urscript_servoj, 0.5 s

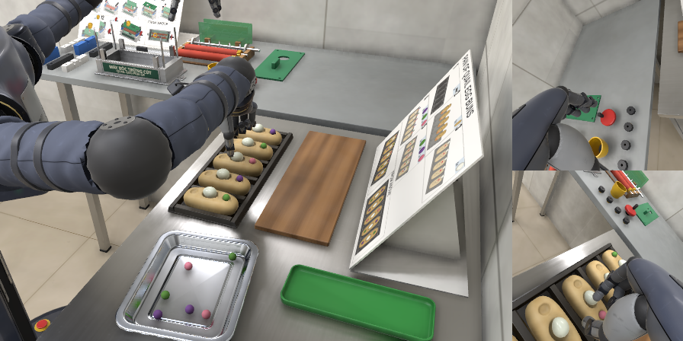R joints 114 49 -109 108 119 -49 -25, 488 -109 90, 0 0 -100, 26 96 0, 12, tips 15 28 124, 15 66 125, 6 44 74, -10 40 66, -21 39 60. L joints 105 60 -65 109 82 -99 46, 501 280 254, 0 0 -100, -100 0 0, 96, tips 15 12 123, 21 -106 124, 4 -106 125, -13 -107 122, -28 -104 102. Torso joints 634. Camera 291 -941 605, 24 79 -56, 96 -30 -1
servoj([1.9826, 0.8466, -1.9097, 1.8858, 2.0723, -0.8634, -0.4304]) # right
rq_move(222) # right
set_thumb([0.015, 0.028, 0.124]) # right
set_index([0.015, 0.066, 0.125]) # right
set_middle([0.006, 0.044, 0.074]) # right
set_ring([-0.010, 0.040, 0.066]) # right
set_little([-0.021, 0.039, 0.060]) # right
servoj([1.8276, 1.0526, -1.1354, 1.9110, 1.4235, -1.7215, 0.8071]) # left
rq_move(0) # left
set_thumb([0.015, 0.012, 0.123]) # left
set_index([0.021, -0.106, 0.124]) # left
set_middle([0.004, -0.106, 0.125]) # left
set_ring([-0.013, -0.107, 0.122]) # left
set_little([-0.028, -0.104, 0.102]) # left
set_torso([0.634])

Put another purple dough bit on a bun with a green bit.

servoj([2.0181, 1.1976, -1.9078, 1.9935, 2.1589, -1.0737, -0.7231]) # right
set_middle([0.006, 0.044, 0.073]) # right
servoj([1.8281, 1.0523, -1.1356, 1.9099, 1.4232, -1.7222, 0.8062]) # left
